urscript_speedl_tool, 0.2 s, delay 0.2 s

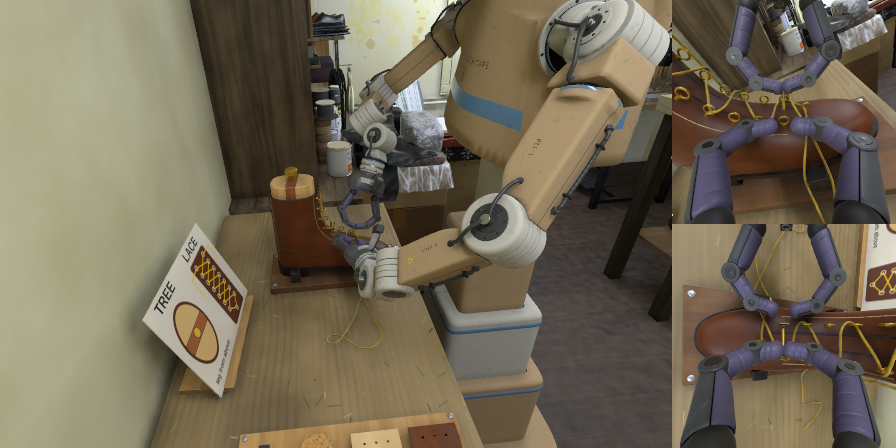R 21 517 836, -32 84 -44, -92 -39 -8, 0, tips 0 -8 131, 0 6 132. L 19 531 805, -17 21 96, 92 39 8, 12, tips 0 15 130, 0 -14 131. Base. Camera 642, -2 51 86, 100 5 0

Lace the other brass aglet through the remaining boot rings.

speedl(in_tool([0.004, 0.000, 0.002, 0.00, 0.00, 0.00]), a=5) # right
rq_move(255) # right
set_thumb([0.000, 0.000, 0.000]) # right
set_index([0.000, 0.000, 0.000]) # right
speedl(in_tool([-0.001, 0.000, -0.006, 0.00, 0.00, 0.00]), a=5) # left
rq_move(230) # left
set_thumb([0.000, 0.000, 0.000]) # left
set_index([0.000, 0.000, 0.000]) # left
set_base([0.000, 0.000, 0.00])
